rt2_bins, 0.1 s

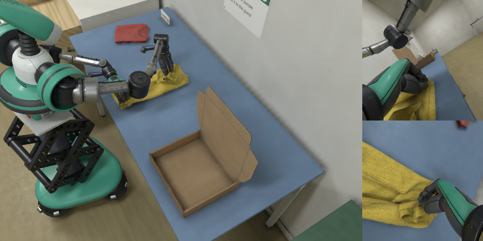R 604 -242 39, -17 -54 -82, 45 70 -55, 0, tips 15 46 121, 21 54 125, 4 54 125, -13 50 121, -27 52 109. L 304 -207 35, -22 -65 -73, 17 71 -69, 0, tips 14 -36 125, 22 -48 125, 4 -48 126, -13 -47 122, -28 -49 109. Base. Camera -246 -1097 1194, 46 40 -80, 67 -74 1

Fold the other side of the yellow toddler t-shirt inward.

0 128 128 128 128 128 128 255 128 128 128 128 128 128 128 128 128 128 128 128 128 128 128 128 128 127 128 128 128 255 128 128 128 128 128 128 128 128 128 128 128 128 128 128 128 128 128 128
